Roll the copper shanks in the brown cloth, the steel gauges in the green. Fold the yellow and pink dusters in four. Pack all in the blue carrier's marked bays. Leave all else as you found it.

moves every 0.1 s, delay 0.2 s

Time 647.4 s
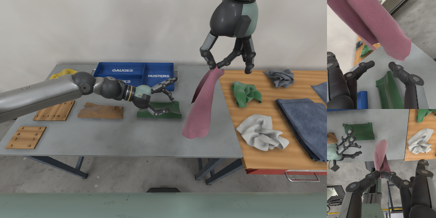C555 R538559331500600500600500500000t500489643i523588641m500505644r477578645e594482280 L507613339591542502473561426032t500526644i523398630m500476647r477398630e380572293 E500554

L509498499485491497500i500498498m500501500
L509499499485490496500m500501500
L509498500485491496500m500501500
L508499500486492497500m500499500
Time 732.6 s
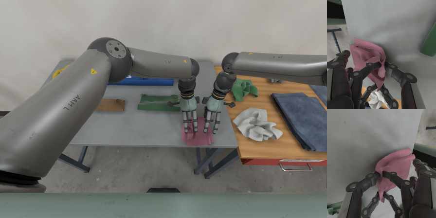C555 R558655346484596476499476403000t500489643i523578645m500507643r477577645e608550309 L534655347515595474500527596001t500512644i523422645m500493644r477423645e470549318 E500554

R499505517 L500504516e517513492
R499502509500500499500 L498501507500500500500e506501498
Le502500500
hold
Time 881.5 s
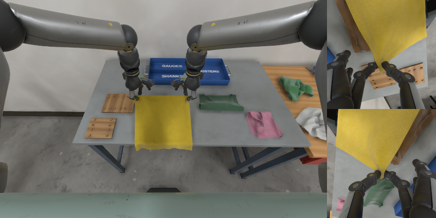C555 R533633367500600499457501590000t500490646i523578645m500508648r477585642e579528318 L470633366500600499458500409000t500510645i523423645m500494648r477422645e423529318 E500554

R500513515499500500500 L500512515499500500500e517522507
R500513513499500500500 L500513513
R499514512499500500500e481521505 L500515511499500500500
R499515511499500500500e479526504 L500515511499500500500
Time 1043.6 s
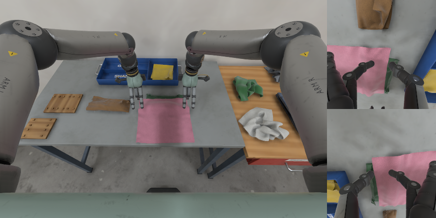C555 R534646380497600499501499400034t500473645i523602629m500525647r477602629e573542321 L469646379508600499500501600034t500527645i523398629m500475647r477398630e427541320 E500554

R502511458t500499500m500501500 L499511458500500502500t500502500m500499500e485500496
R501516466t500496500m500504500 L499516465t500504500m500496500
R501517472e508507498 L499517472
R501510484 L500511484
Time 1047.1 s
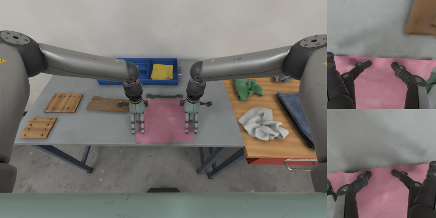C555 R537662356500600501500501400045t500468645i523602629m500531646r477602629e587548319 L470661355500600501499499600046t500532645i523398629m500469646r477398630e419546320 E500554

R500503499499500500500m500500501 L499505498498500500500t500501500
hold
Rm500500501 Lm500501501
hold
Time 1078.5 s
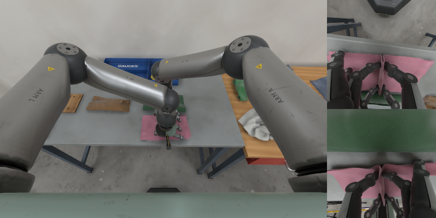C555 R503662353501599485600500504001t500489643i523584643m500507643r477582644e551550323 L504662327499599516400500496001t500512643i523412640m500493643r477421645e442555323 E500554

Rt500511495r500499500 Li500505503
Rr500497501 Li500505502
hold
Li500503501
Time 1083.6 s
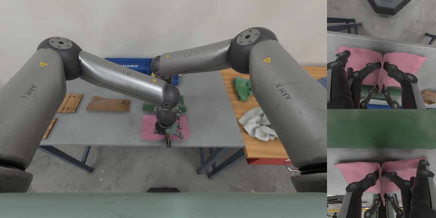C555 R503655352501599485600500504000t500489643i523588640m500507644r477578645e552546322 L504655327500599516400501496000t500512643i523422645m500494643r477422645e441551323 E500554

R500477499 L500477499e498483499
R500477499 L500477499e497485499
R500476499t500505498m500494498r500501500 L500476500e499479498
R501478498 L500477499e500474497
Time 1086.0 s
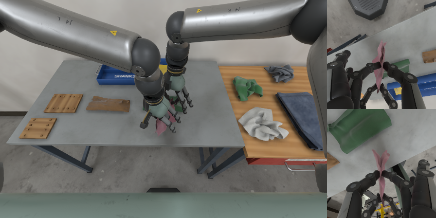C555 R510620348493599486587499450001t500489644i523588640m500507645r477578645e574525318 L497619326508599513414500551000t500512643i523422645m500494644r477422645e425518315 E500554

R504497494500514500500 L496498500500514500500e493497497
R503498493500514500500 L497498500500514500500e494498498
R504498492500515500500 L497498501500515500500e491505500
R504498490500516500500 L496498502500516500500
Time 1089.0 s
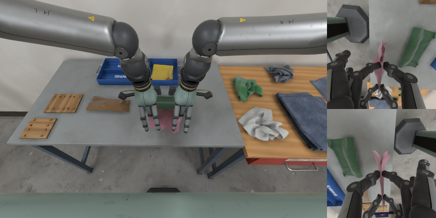C555 R517618333485599499502499400000t500489644i523588640m500507645r477578645e596531313 L491617333516599500499500600000t500511643i523422645m500494643r477422645e414518312 E500554

B528501501
B535502501
B539502500
B544502500
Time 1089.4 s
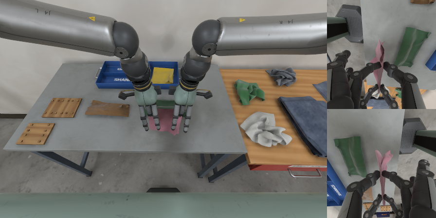C555 R517618334485599499501499400000t500489644i523588640m500507645r477578645e596531312 L491617333516599500499500600000t500511643i523422645m500494643r477422645e414518311 E500554

Rm500493498 B548503501
B551503501
B552503501
L500500500 B551503501
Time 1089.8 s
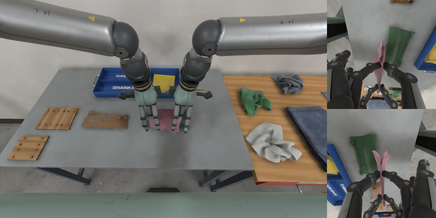C555 R517618333485599499501499400000t500489644i523588640m500507645r477578645e596531311 L491617333516599500499500600000t500511643i523422645m500494643r477422645e414518310 E500554

Rt500506498m500493497 B551503501
B550502500
B546502500
B541502501
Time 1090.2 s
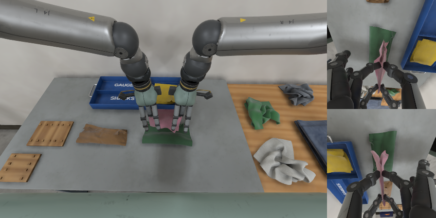C555 R517618333485599499501499400000t500489644i523588640m500507645r477578645e596531310 L491617332516599500499500600000t500511643i523422645m500494643r477422645e414518309 E500554

B536502501
B529501500
B522501500
B515501500
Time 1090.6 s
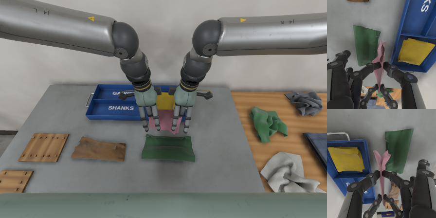C555 R517618332485599499501499400000t500490644i523588640m500508645r477578645e596530311 L491617332516599500499501600000t500511643i523422645m500494643r477422645e414518309 E500554

B508501500
hold
hold
hold
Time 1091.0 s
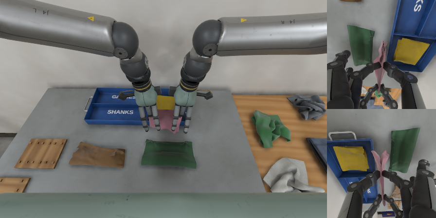C555 R517618332485599499501499400000t500490644i523588640m500508645r477578645e596530312 L491617332516599500499500600000t500511643i523422645m500494643r477422645e413518311 E500554

L500500500
hold
hold
hold
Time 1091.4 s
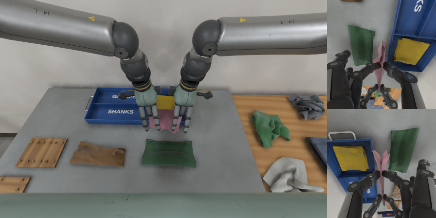C555 R517618333485599499501499400000t500490644i523588640m500508645r477578645e596531314 L491617333516599500499500600000t500511643i523422645m500494643r477422645e414518312 E500554

hold
hold
hold
hold
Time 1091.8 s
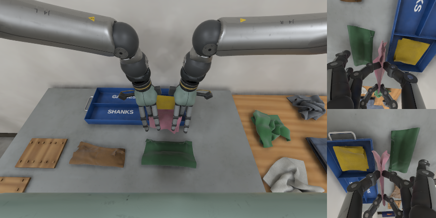C555 R517618333485599499501499400000t500490644i523588640m500508645r477578645e596531313 L491617333516599500499500600000t500511643i523422645m500494643r477422645e414518312 E500554

hold
hold
hold
hold
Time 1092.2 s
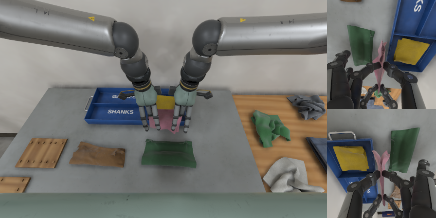C555 R517618333485599499501499400000t500490644i523588640m500508645r477578645e596531313 L491617333516599500499500600000t500511643i523422645m500494643r477422645e414518312 E500554

hold
hold
hold
R501504493e501497499 L502504494
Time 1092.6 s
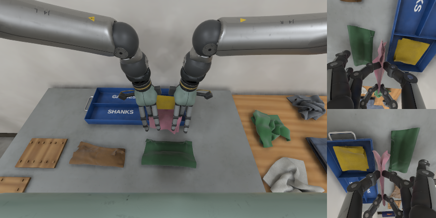C555 R517618333485599499501499400000t500490644i523588640m500508645r477578645e596531313 L491617333516599500499500600000t500511643i523422645m500494643r477422645e414518312 E500554

R503509489501501500500e504493497 L504508490500501500500
R504512491 L504512491
R503514495 L503514496
R502515498 L501515499
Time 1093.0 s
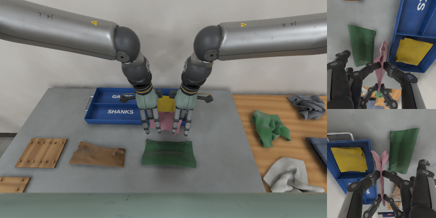C555 R518620330485599500500500400000t500490644i523588640m500508645r477578645e596529313 L492620330516599500500500600000t500511643i523422645m500494643r477422645e414519313 E500554

R501513500 L500513501
R500509505499500501500 L500510504499500500500
R499507508498500501500 L500507507
R500505512498500500500 L500504512498500500500
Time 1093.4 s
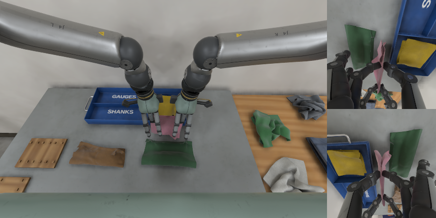C555 R518626330485599500500500400000t500490644i523588640m500508645r477578645e597532313 L492626330516599499500501600000t500511643i523422645m500494643r477422645e416523314 E500554

R500504516498500500500 L500504516497500500500
R499503518497500500500 L499504518497500500500
R499504519497500500500 L499504519498500500500
R500504517498500500500 L500504518498500500500
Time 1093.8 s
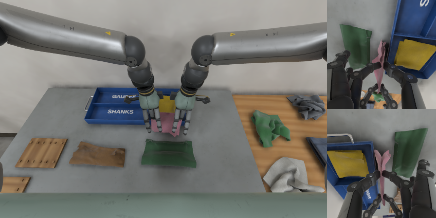C555 R518629337484599496500496400000t500490644i523588640m500508645r477578645e595534315 L492628337516599495500505600000t500511643i523422645m500494643r477422645e418525316 E500554

R500504515498500500500 L500505516498500500500
R500504515 L500505514498500500500
R500505514499500500500 L500505514e511504504
R499506514498500500500 L500505514499500500500e512503504
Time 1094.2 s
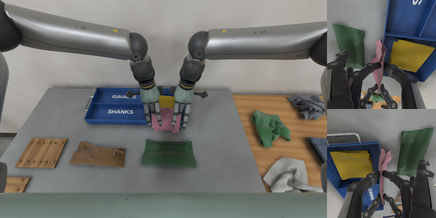C555 R518631345484598492500492400000t500490644i523588640m500508645r477578645e591536316 L492631345515598491500509600000t500511643i523422645m500494644r477422645e421528317 E500554

R499506514 L499505514499500500500
R500506514499500500500 L499506514499500500500
R500505514499500500500 L500506514499500500500
R500505513499500500500 L500505514499500500500
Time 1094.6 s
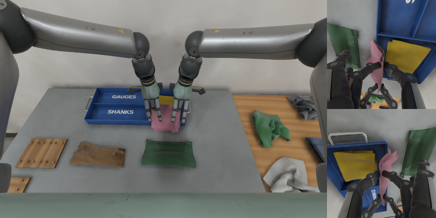C555 R518634351484598489500489401000t500490644i523588640m500508645r477578645e587538318 L492634351515598489500511599000t500511643i523422645m500494644r477422645e425530319 E500554

R500505513 L500505514
R500505513499500500500 L500505513500500500500
R499505514 L500505513
R499505514 L499505514500500500500
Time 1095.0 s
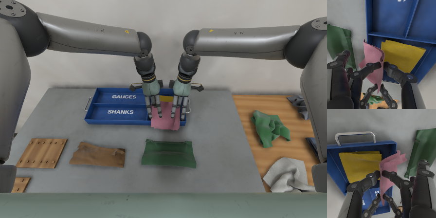C555 R518637358484598488500487401000t500490644i523588640m500508645r477578645e582540320 L492637358515598488500512599000t500511643i523422645m500494644r477422645e430532320 E500554

R500505514 L499505514
R500505514 L500505514499500500500
R500505514500500500500 L500505514
R500505513 L500505514
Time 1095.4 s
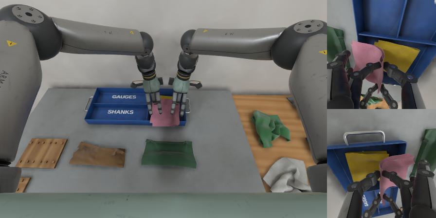C555 R518640364484598487500487401000t500490644i523588640m500508645r477578645e577542321 L492639364515598487500513599000t500511643i523422645m500494644r477422645e435535321 E500554

R500505513 L500506513
R499505513 L500506513501500500500
R500506513502500499500 L500505513502500500500
R500506513 L499506513503500500500
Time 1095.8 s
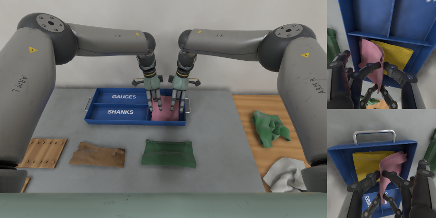C555 R518642371484598486500486401000t500490644i523588640m500508645r477578645e570544322 L492642371515598486500514599000t500511643i523422645m500494644r477422645e441539322 E500554

R499506513503500500500 L500507513503500500500
R500508513 L500508513503500500500
R500509513503500500500 L500509513503500500500
R500508512503500500500 L499509512503500500500
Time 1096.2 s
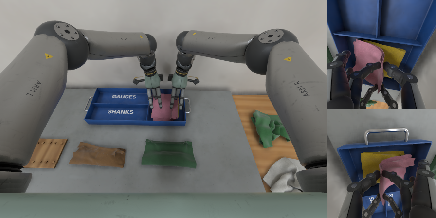C555 R518645377485598489500489401000t500490644i523588640m500508645r477578645e564547323 L493645378516598489500511599000t500511643i523422645m500494644r477422645e446543323 E500554

R500507509503500500500 L500506509503500500500
R500503504 L500503504
L499500500
hold
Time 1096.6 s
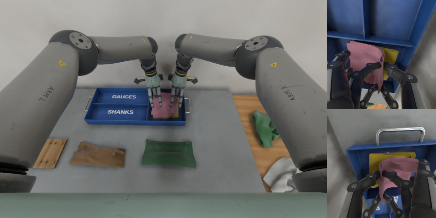C555 R518649383484599493501493400000t500490644i523588640m500508645r477578645e559550323 L493649383515599493500507600000t500511643i523422645m500494644r477422645e450547322 E500554

R500499498
L500499498
hold
hold
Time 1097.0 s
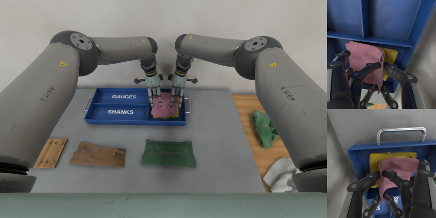C555 R518649383484599493501493400000t500490644i523588640m500508645r477578645e559551323 L492649383515599493500507600000t500511643i523422645m500494644r477422645e450547323 E500554

hold
R501499497 L499499497
R501500496 L499499497
hold
hold
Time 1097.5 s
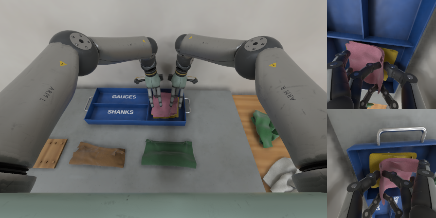C555 R518649383485599493501493400000t500490644i523588640m500508645r477578645e559551323 L492649383515599493500507600000t500511643i523422645m500494644r477422645e450547323 E500554

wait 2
R500500499 L500500499
R500501500501501500500 L500502499501500500500
R500502500502501500500 L500503500502500500500
R500502501503500500500 L499502501502500500500
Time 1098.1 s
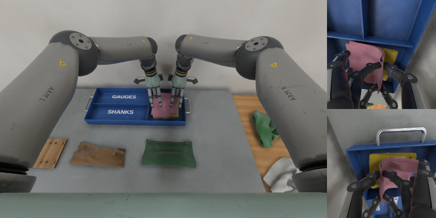C555 R518650383484599493501493400000t500490644i523588640m500508645r477578645e559551323 L492649383515599493500507600000t500511643i523422645m500494644r477422645e450547323 E500554

R499502501t500504499i500504497m500495498r500506497 L499501500502500500500
R500501500502500500500t500499500i500508494m500501500r500517490 L499501500502500500500
R500500499t500496500m500505501r500518489 L499500500t500492497i500493497m500510496r500493497
R500499500t500497500i500513489m500504501 L499500500501500500500t500499500i500487493m500499500r500486492
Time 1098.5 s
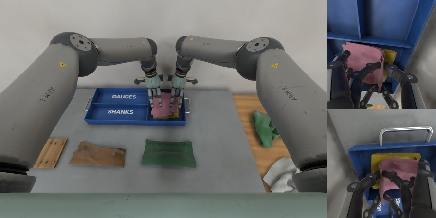C555 R518651384484599496500496400000t500490644i523589640m500508645r477579645e559551323 L492651384515599496500504600000t500511643i523422645m500494644r477422645e449548323 E500554

R500499500501500500500t500494501m500507501r500512491 L500499500502500500500t500505502i500482489m500491503r500478486
R500499499502500500500t500497501m500503501 Li500486491r500482487
R501499499t500495500i500507494m500505500 L500499499t500509502i500489493m500489503r500488491
R501499499t500498500m500501500 L500500499501500500500t500503501i500493495m500496501
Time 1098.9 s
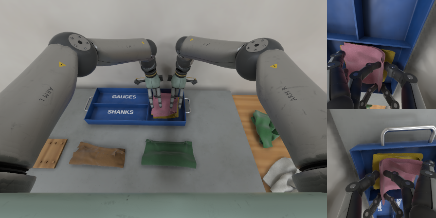C555 R518651385485599497500497400008t500486645i523597634m500512646r477597634e560552323 L492651385515599498500502600003t500512644i523411639m500491644r477409638e449548323 E500554

Rt500495500i500504496m500504500 Lt500505500i500495496m500496500
R500498499t500498500i500501499m500501500 L499498498t500501500i500497497m500499500
R500493498t500496500m500504500 L500493498t500504500m500496500
R500487497t500499500m500501500 L500487498t500501500m500499500
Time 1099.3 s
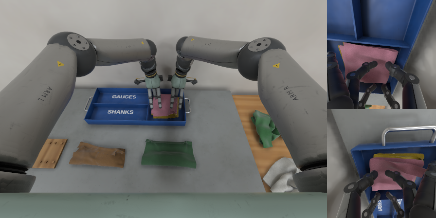C555 R518651385485599499500499400016t500482645i523602629m500516647r477603629e561551323 L492651385515599499500501600018t500518645i523399631m500483647r477397629e448548323 E500554

R501483497t500496500m500504500 L500482497t500504500m500496500
R501481496t500499500m500501500 L499480496t500501500m500499500
R500480494t500497500m500504500 L499480495t500503500m500498500
R500480492t500499500m500501500 L499481493t500501500
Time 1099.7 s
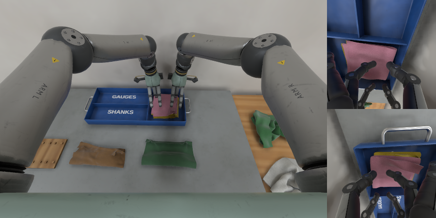C555 R518647385485599499500499400022t500479645i523602629m500519647r477603629e562548323 L493646385516599499500501600023t500521645i523398629m500480647r477397629e447545323 E500554

R500480491t500497500m500502500 L500481491t500502500m500498500
R500482489t500499500 L500482489m500499500e491492499
R501486490t500498500m500502500 L500485490t500502500m500499500
R500491492500500500500 L499490493
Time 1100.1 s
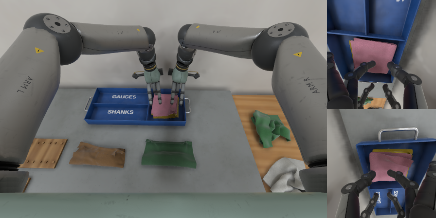C555 R518639383484599499500499400026t500477645i523602629m500521647r477603629e567543322 L492638383515599499500501600027t500523645i523397629m500478647r477397629e443538322 E500554

R500494496 L500494496
hold
hold
hold
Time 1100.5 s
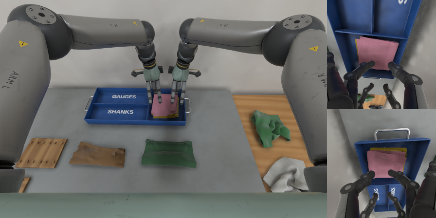C555 R518634380484599499500499400030t500476645i523602629m500523647r477603629e570539322 L493633380515599499500501600029t500525645i523397629m500477647r477397629e440535322 E500554

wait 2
R500499499
hold
R499499499
hold
